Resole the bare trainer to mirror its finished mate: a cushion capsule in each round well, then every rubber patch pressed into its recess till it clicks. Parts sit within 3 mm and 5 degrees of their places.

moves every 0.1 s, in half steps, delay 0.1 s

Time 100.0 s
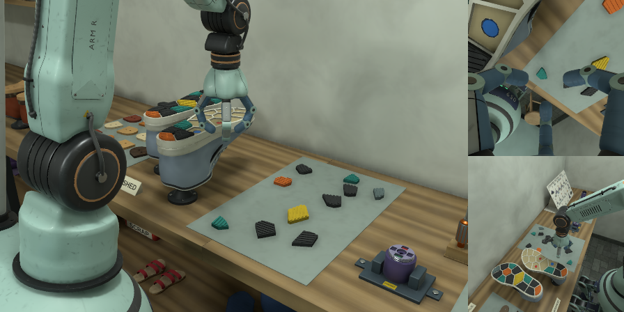C524 R501594477499600501586501449048t500468633i527516632m472516632e455483421

R579534433499530497500
R579538433499530497500
R576546433498530499500
R575552435498530499500
R572558440498530499500
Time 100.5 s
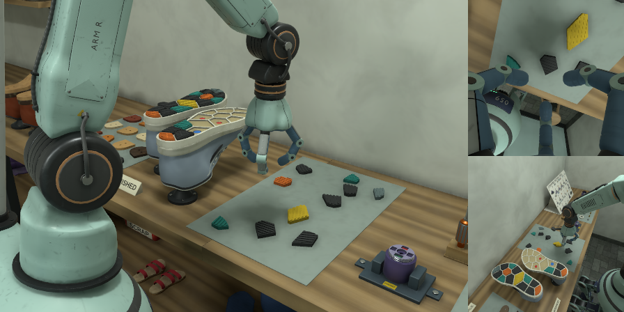C524 R522605459499600501569501427048t500468633i528516632m472516632e464486426

R568566442498530499500
R561576449499528497500
R550582459499524497500
R533576472498516499500
R520566485498510499500
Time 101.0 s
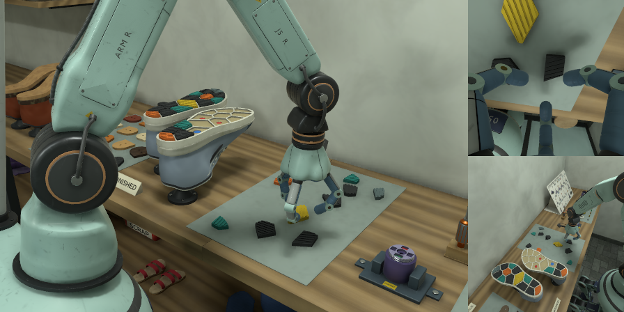C524 R536625446499600500550501413048t500468633i528516632m472516632e484495430

R510548492
R502530497
R500514500
hold
hold
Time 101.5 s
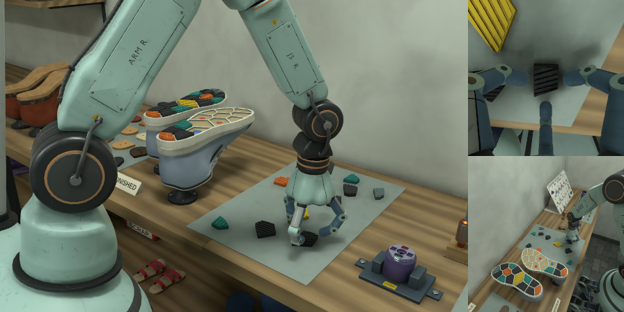C524 R538632445499600500548500412048t500468633i528516632m472516632e489498432

hold
R500508500
R500516500
R500514500
R498508499t500505500i496498500m504498500
R498504499
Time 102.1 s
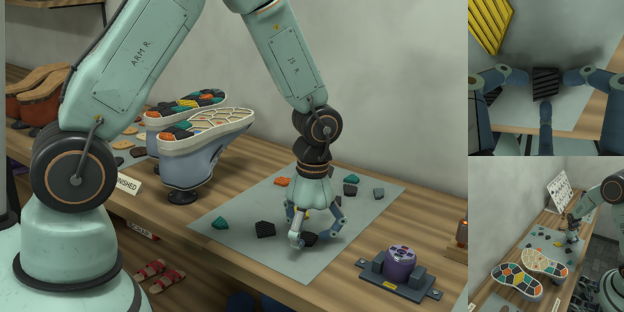C524 R538635445500600500548500412046t500469633i527516632m473515632e491500433

R500502500i496498500
Rt500506500i496497500m504498500
Ri496497500m504498500
Rt500499500i500499500
Rt500501498i497498498m502499499
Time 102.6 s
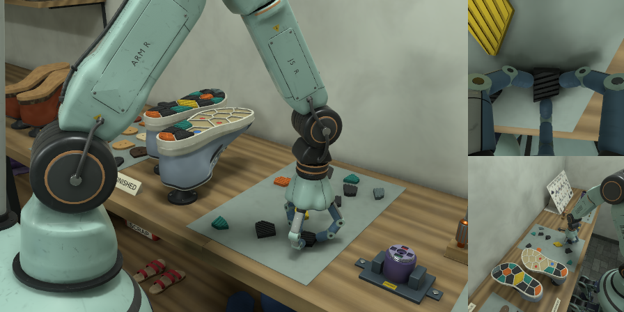C524 R538635445500600500548500412037t500473633i523513633m478513633e491500433

Rt500504497i494497496m505497497
Rt500507497i491495495m507496496
hold
R500498500i493494496
R500492500i494493496m505496497
R499484502
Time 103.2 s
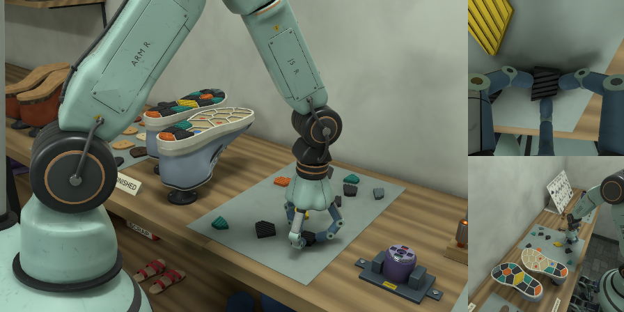C524 R538635445500600500548500412034t500474633i521514632m479512632e491500433

R494468506500490500500
R489454509500478500500
R482446517500458500500
R475444522500440500500t500507496i495493496
R469446528500430500500
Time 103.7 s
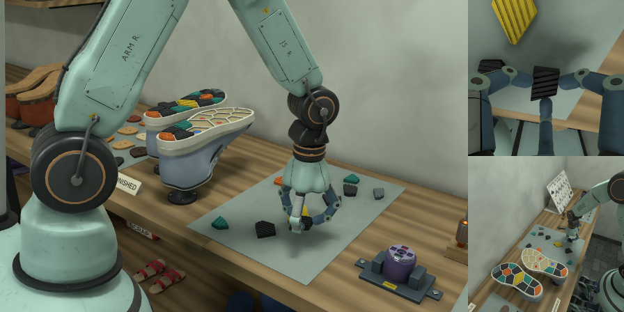C524 R535624448500600500568500426034t500474633i521514632m479512632e480493430

R464450531500428500500
R462452535500428500500i496492496
R461456536502428501500
R458460537501428503500
R458460537499428502500
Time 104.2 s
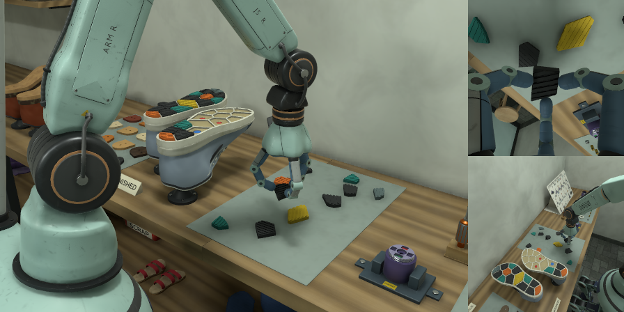C524 R526611456501600500598499479034t500473633i521513632m480512631e469488428

R457462539500428500500
R456464540502430501500
R456466540501428503500
R455466542502428501500m503496498
R455470542502428501500
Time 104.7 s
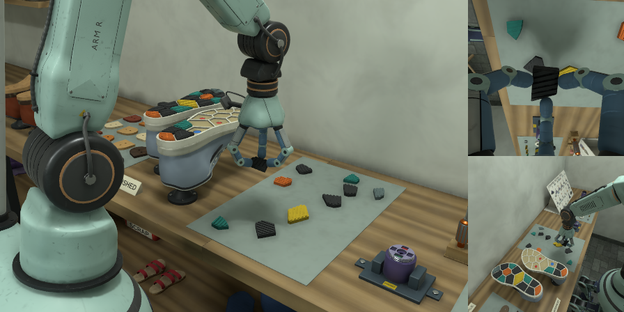C524 R514601467500600500589500545034t500473633i521513632m480512631e460484425

R452470542500428500500
R454472544500428500500
R454474544501428503500
R454476544501428503500
R451478544500428500500i496492497
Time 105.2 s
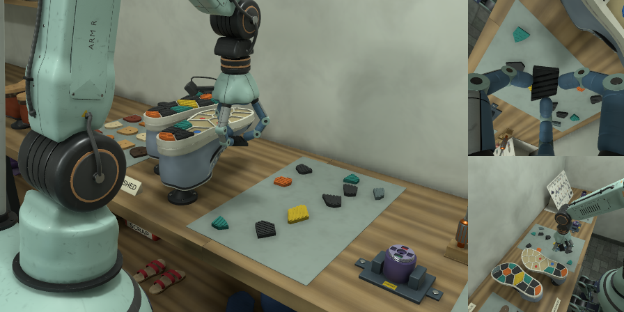C524 R500592480500600500535500594034t500473633i521513632m480512631e454483422

R450480546500428500500
R450484546502430501500
R450490546501436503500
R452494542501444503500
R461502536502460501500
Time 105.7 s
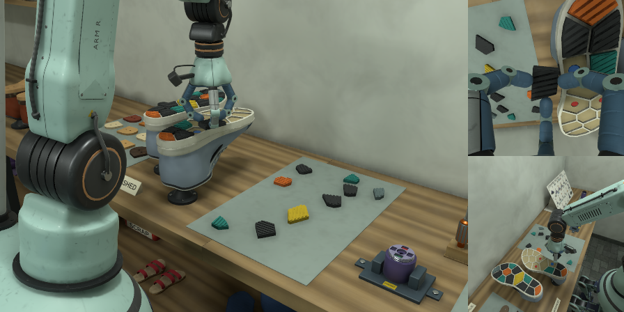C524 R487588491500600500476500597034t500473633i521513632m480512631e454483422

R469510528500476500500m502496499
R482514517500488500500
R493514507
R499508502502500501500
hold
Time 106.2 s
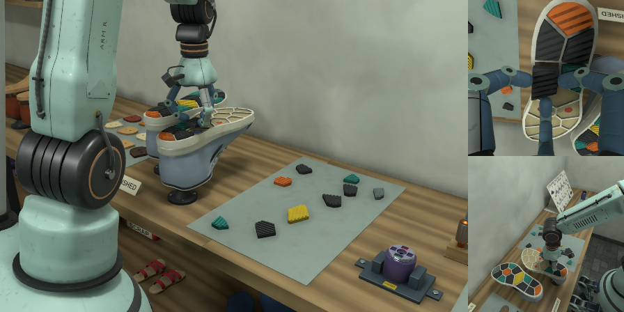C524 R480591497500600500455500589034t500473633i522513632m479511632e455484427

R500500500
hold
hold
R499506502500494500500
R499510504500488500500
R501512503
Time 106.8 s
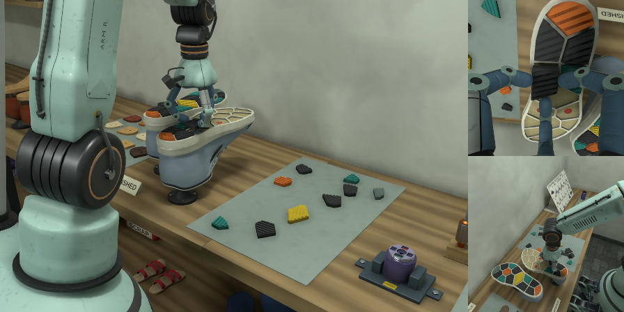C524 R480592498500600500452500588035t500473633i522513633m479511632e456484427

R502510501
R500508500
R500506500t500506496i496495497m501497498
Rt500502499i499498499m500499500
Rt500499500i501501500m499501500
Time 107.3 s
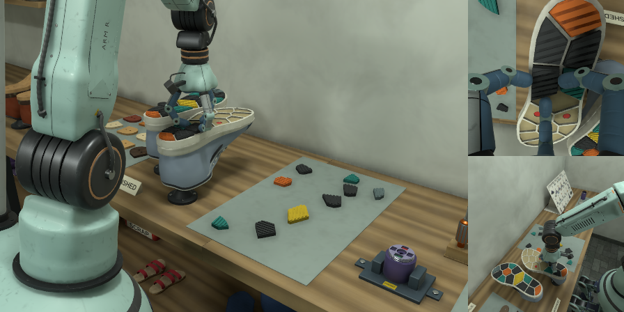C524 R480594498500600500450500587035t500473633i522513632m479511632e456484428

Rt500497500i503502500m497502500
Rt500496500
Rt500498500
Ri502501501
hold
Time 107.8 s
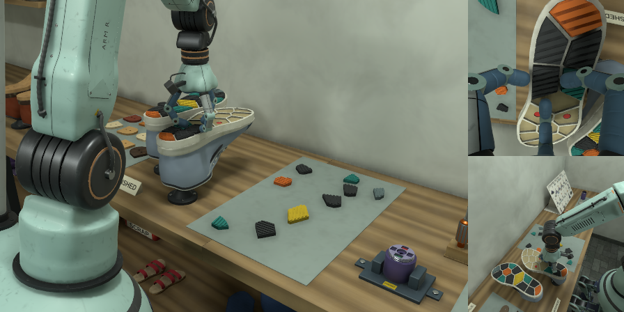C524 R480594498500600500451500587041t500470633i524514632m476513632e456484428

Ri502501501
R498494499
R498490499t500503500i497497501m504499501
R500490500i496497500
R500494500t500506500i495497500m504498501
R501496498t500505500i495497500m505497500
R501496498t500504500i495497500m505497500
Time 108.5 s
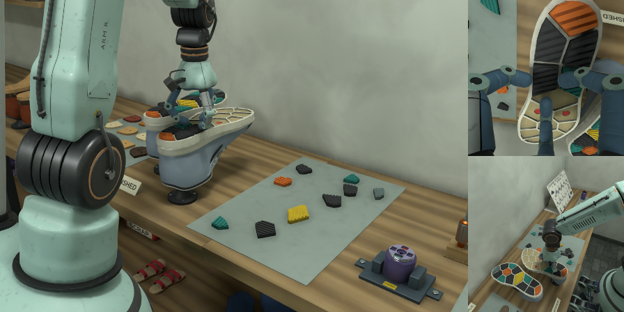C524 R480592498500600500451500587034t500473633i521512633m480512633e456484427

Rt500504500i495497500m505497500
R500498500t500504500i495497500m505497500
Rt500504500i495497500m505497500
R499500497t500504499i495497499m505497499
R499502497t500505499i495497499m505497499
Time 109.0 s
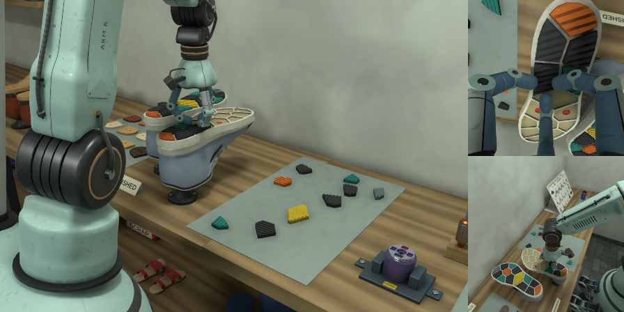C524 R480591498500600500451500587019t500480633i514508633m487508633e456484427

Rt500505500i495497500m505497500
R500504500t500504500i496498500m504498500
R501506498t500504500i496498500m504498500
Rt500505500i495497500m504498500
R499504497t500505500
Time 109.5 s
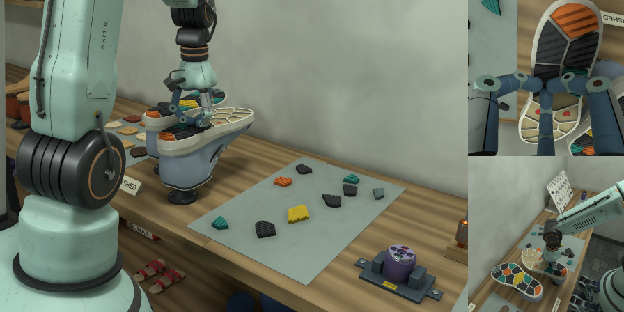C524 R480592497500600500451500587003t500487633i508504633m493504633e456484427

R498508499t500505500
R500514500t500505500m503499499
R500518500t500503499m502499498
R500526500t500502498i494498497m505498497
R500532500t500504497i492496495m508496495
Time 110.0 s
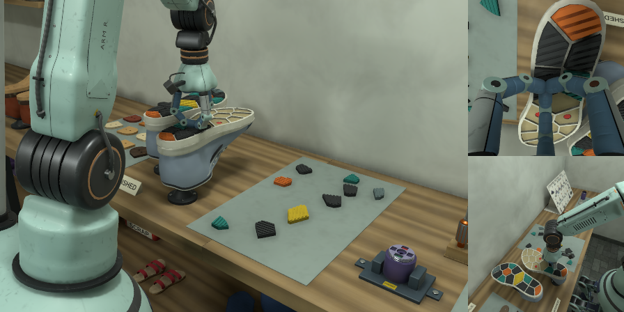C524 R480594497500600501451500587000t500492633i507503633m493503633e456484427

R501538498t500506496i489494493m511495493
hold
Rt500505498i489495495m511496495
R501534498i490495496m510495496
hold
R501530498
R501510498t500501500i495498498m505498498
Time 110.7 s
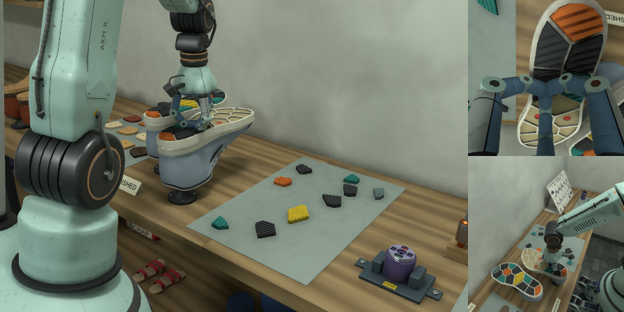C524 R480595497500600502451499587000t500493630i506503630m494503630e456484428

R504490498t500496502i502502501m498502501
R508478496497502501500t500480502i517511502m483511502
R517474492500508500500t500474506i525515507m475515507
R541482479500514500500t500477507i522513507
R567492468500520500500
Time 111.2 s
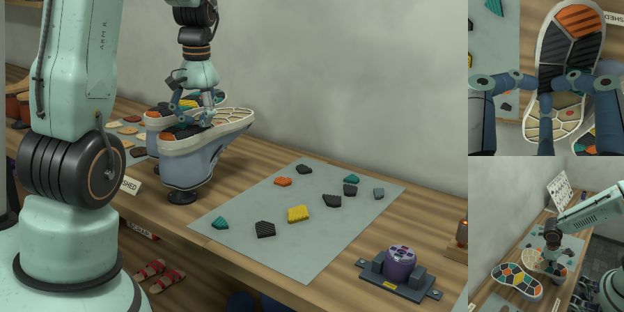C524 R483590496500600500454500589039t500471635i523514636m477513636e455484425

R587506460500524500500
R598518455500524500500
R599530453498524499500
R596540454498524499500
R592550456499524497500
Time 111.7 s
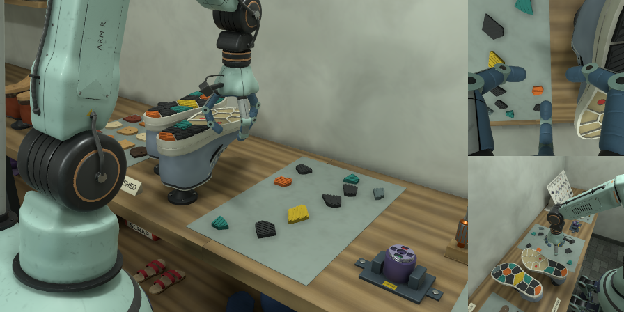C524 R505593485499600500472499596056t500464639i531518638m469518638e459485427

R590558457499524497500
R582566461499524497500
R575576464499524497500
R565586469498522499500
R553592475498520499500
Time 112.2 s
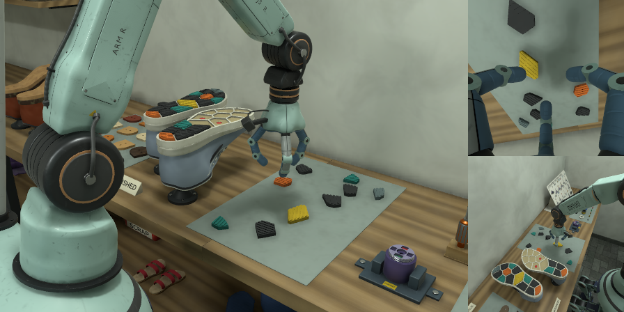C524 R530612473499600500497500600057t500463639i532518638m469518638e478494436

R534586485499514497500
R520572492501508498500
R507548497501504498500
R501532498
R500514500
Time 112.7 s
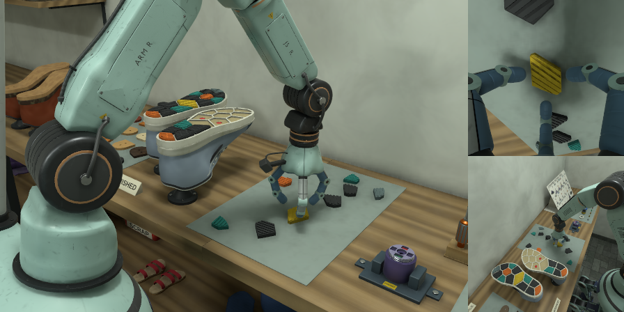C524 R537630469500600500506500600057t500463639i532518638m469518638e488501441

R500504500
hold
hold
R500508500
R500516500
R500516500
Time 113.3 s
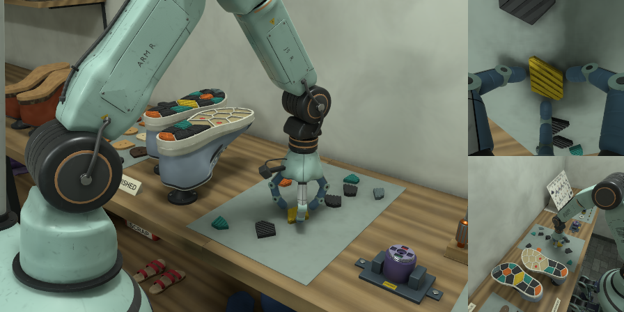C524 R537633469500600500506500600057t500463639i532518638m469518638e489502442

R500510500t500502498i496498494m504498494
Rt500505494
Ri496498495
Ri496497499m504498499
Rt500499502i500499500
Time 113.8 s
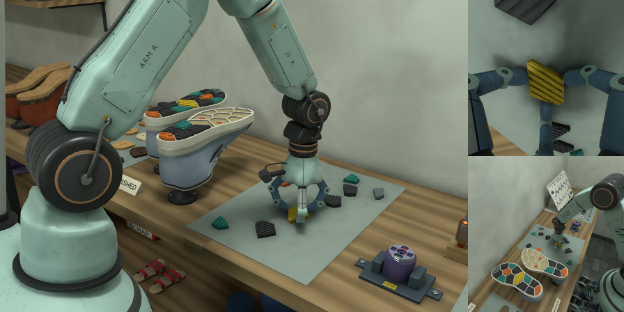C524 R537635469500600500506500600048t500468633i528516633m472516633e490503443

Rt500499504i498498499m502499499
Rt500502502i494497497m504497497
Rt500506499i491495496m507496496
R500498500
R497488501500492500500t500507496i491495497m509496497
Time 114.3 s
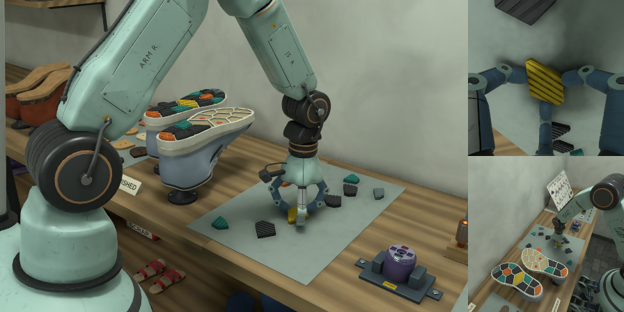C524 R537635469500600500506500600045t500467636i526514632m475514632e490503443

R496474502500482500500t500507495
R488450507500468500500i491495496
R480430515500454500500
R463418526500448500500i490494495
R453416534500446500500
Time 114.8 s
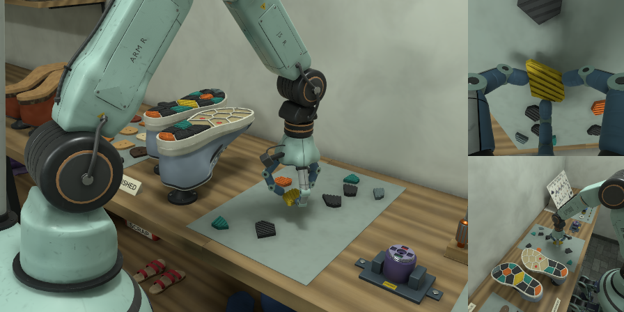C524 R533622472500600500478500598043t500469634i526515633m476513632e484498440

R444418540499446502500
R438422545499444502500
R433428549500444500500
R430434549502446501500
R428438550501446503500
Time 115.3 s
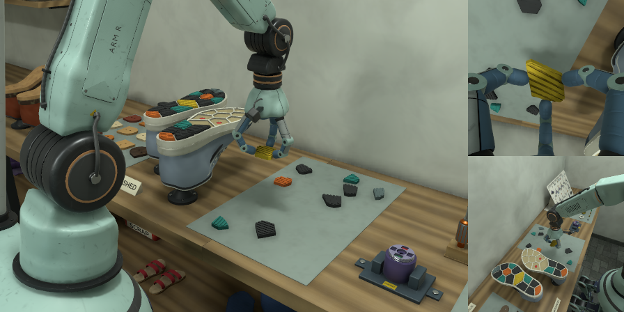C524 R517601484501600500432501574043t500469634i526515633m476513632e468489434

R426444552499446502500
R421450556499446502500
R420456557501446503500
R419468559502450501500t500505498m508498496
R419482559502458501500
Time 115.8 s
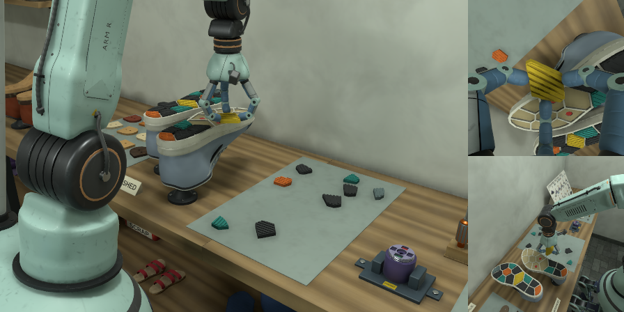C524 R494587500501600500404501527043t500469634i526515633m476513632e458485430

R431502548501470503500
R449520536501482503500
R472526520502492501500
R490522508i490493494m508499497
R497514501
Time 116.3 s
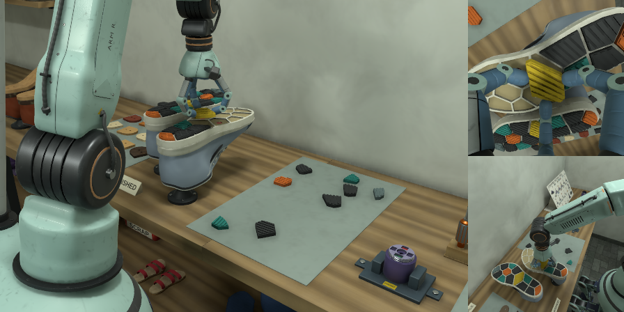C524 R482590509501600500401501511043t500469634i526515633m476513632e458486435

hold
R500500500
hold
hold
R501502503500510500500
R499502504500518500500
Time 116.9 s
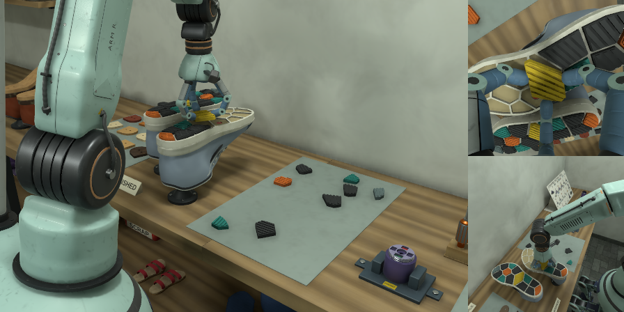C524 R482591509500600500401500512043t500469634i527514633m477514632e458487436

R498506503500512500500
R499508502
R500510500
R500510500
R500508500
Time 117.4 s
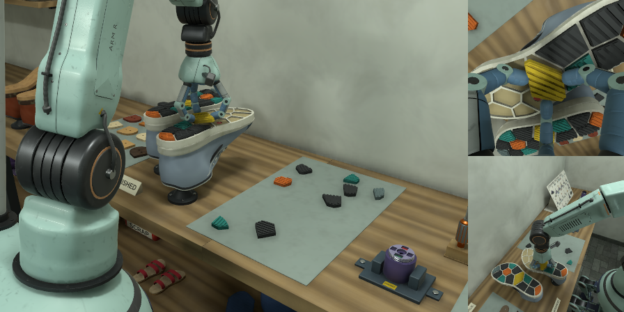C524 R482593509500600500402500519043t500469634i527514633m477514632e459487437

R500506500t500503499i491495495m505498498
Rt500501500i497498499m502499500
Rt500499501i501501500m499501500
Rt500498502i502501501m498502500
hold
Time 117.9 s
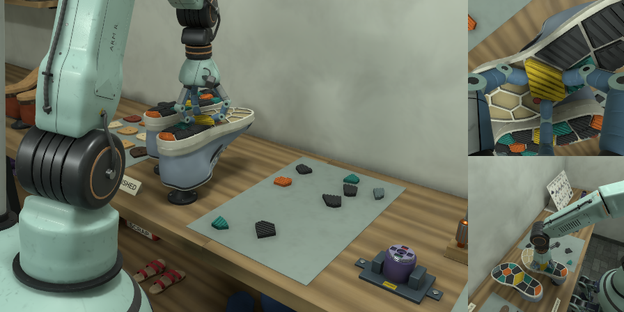C524 R482594509500600500402500519044t500468635i527515633m477514632e459487437

hold
Ri502501502
Ri503501502
Ri503502502
R500496500i504502502
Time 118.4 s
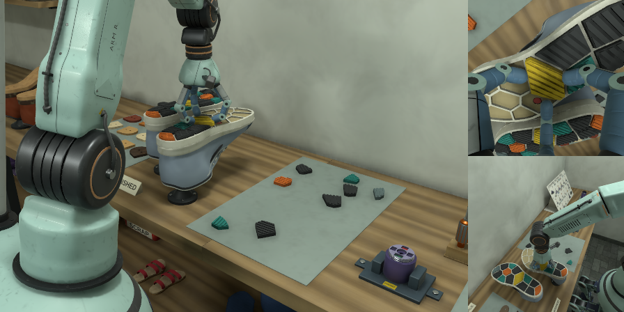C524 R482594509500600500402500519047t500466636i528515633m475516632e459487437

R500490500t500503498i495499500m504497500
R498490499t500506496i496499499
R500494500
R501496498i496498499m504497500
Ri495497499m504497500
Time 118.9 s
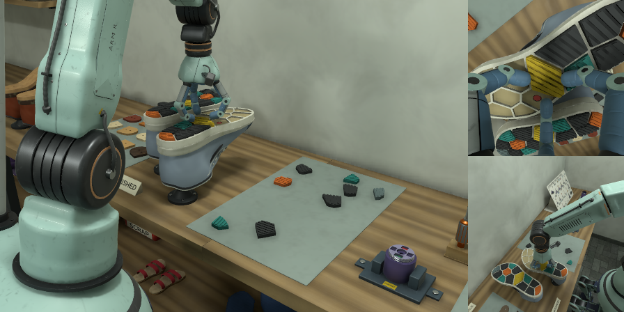C524 R482592509500600500402500519039t500471633i525514633m478513632e458487436

Rt500507500i495497500m504497500
R500498500t500505500i496498500m504497500
Rt500504500i496498500m504498500
Rt500503500i496497500m504498500
R499500497t500503500i496497500m504498500
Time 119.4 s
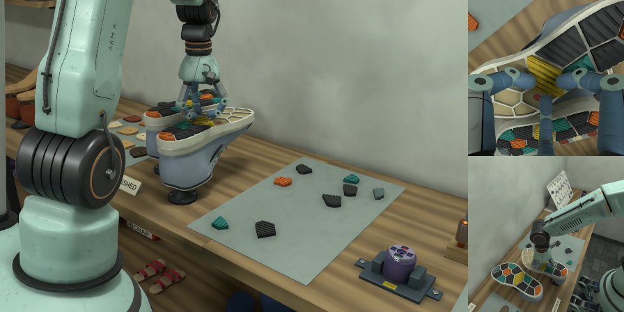C524 R482592509500600500402500519025t500477632i519511633m484509632e458487436

Rt500504500i496497500m504498500
R500502500t500504500i495498500m504498500
R500502500t500504500i495498500m504498500
R500504500t500504500i495498500m504497500
R501504498t500504500i495497500m504497500
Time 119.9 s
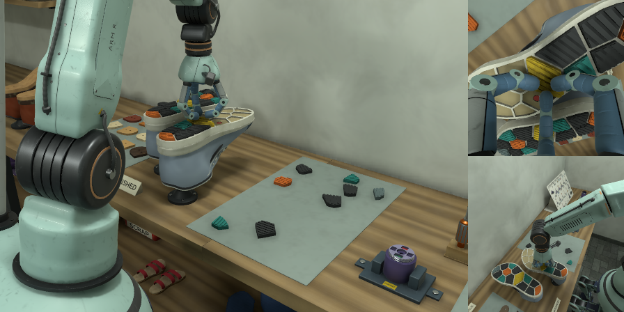C524 R482592509500600500402500519014t500483633i513507633m489506633e458487436

R501504498t500505500i496497500m504497500
R500504500t500505500i495497500m504498500
R500508500t500505500i495497500m504498500
R500512500t500505500
R500518500t500505500
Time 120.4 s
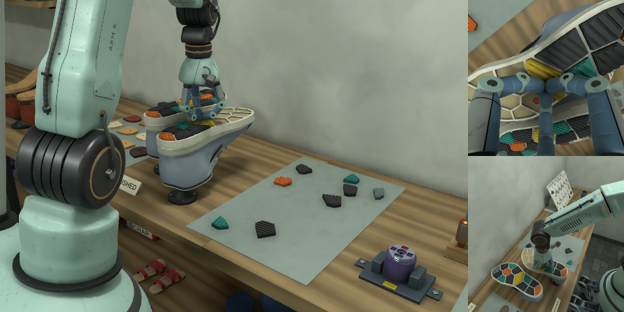C524 R482593509500600500402500519001t500490633i507504634m494503633e459487436

R501526498t500505500
R501534498t500502498i495498497m505498497
R498540499t500504497i492496495m508496495
R498538499t500506496i490494493m510494493
Ri491495495
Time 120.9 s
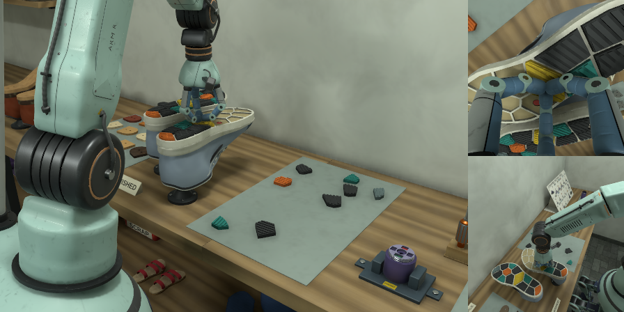C524 R482595509501600502402500520000t500492630i506503630m494503630e459487437

Rm509495496
Rt500505499
R500530500i492496497
R500510500t500501500i496498499m505498499
R501488498496502502500t500496501i503502501m497502501
R508478496t500481502i518511502m482511502
R520476492500504500500t500477503i521513502m478513502
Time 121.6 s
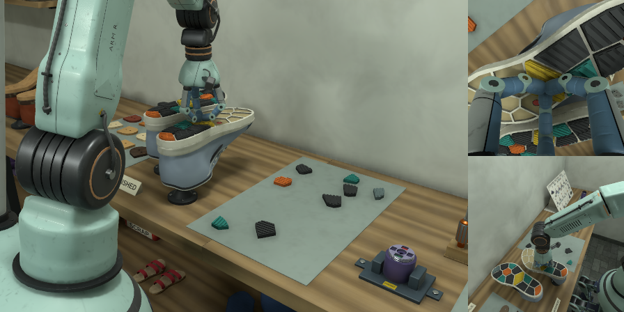C524 R482593508500600500402500520002t500489631i508504631m493503631e459487436

R548482486500510500500
R575490478500512500500
R597502471500514500500t500497500i504502500
R606510468500514500500t500500499
R610520466500514500500
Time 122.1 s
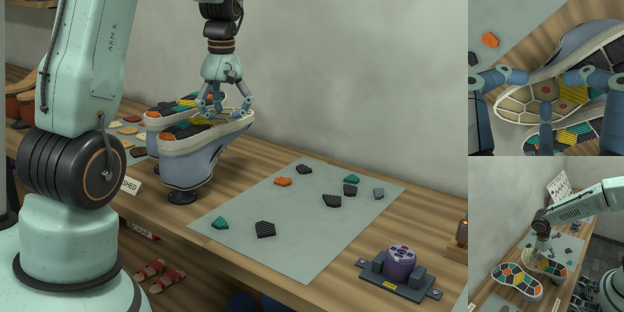C524 R497590504500600500404500529048t500467634i527516633m472515633e461487435

R610526466499516497500
R606532468499516497500
R606538468499514497500
R605546470499514497500
R602554470500516500500
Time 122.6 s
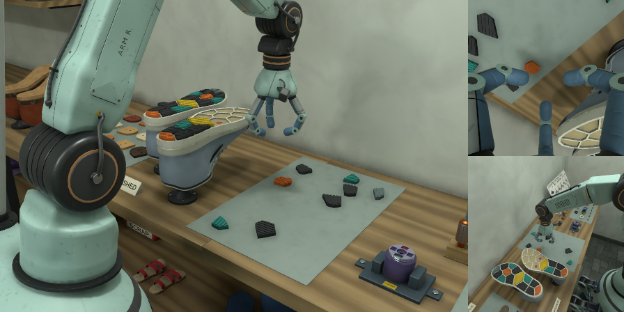C524 R527597494499600500409499542048t500468633i528516633m472516633e473493440

R597562471500516500500
R590570474499514497500
R579580476499512497500
R565586479499512497500
R545582487499508497500
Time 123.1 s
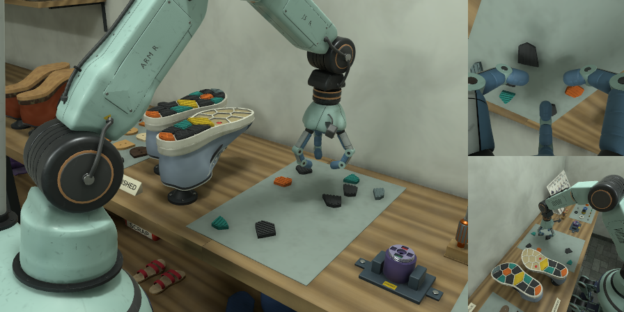C524 R554617485499600500416499555048t500468633i528516633m472516633e495509446

R526572494501506498500
R511550498
R503532499
R500514500
hold
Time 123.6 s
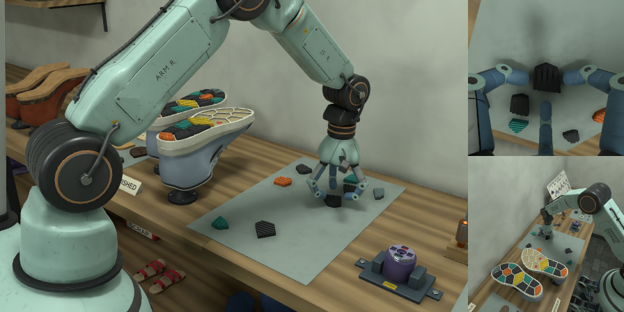C524 R559632484500600500418499558048t500468633i528516633m472516633e500515449

hold
R499508502
R499516502
R500516500
R500510500t500504499i496498500m504498499
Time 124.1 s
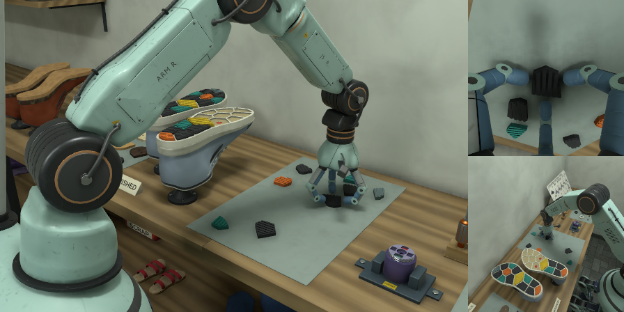C524 R559634484500600500418500558048t500468633i528516633m472516633e501516449

hold
Ri495497499
Rt500504500i495497500m505498500
R500500500t500507500i496497500m505498500
Rt500503500i498499500m504498500
